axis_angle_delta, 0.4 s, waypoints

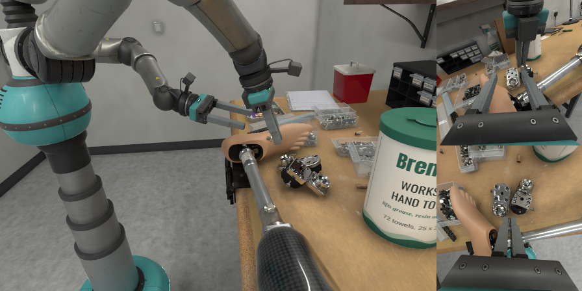R 355 -449 1021, 27 -18 -95, -87 -46 -16, 5. L 349 -349 1049, 43 -88 -21, -90 -40 -18, 54. Camera -141 -785 1311, 60 66 -46, 71 -70 -8

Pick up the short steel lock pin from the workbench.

right position: 1.8 4.3 1.7; rotation: 0.63 -0.07 -0.78 4.5; gripper: 0.0
left position: 0.5 -0.8 -0.2; rotation: 0.32 -0.34 0.88 0.1
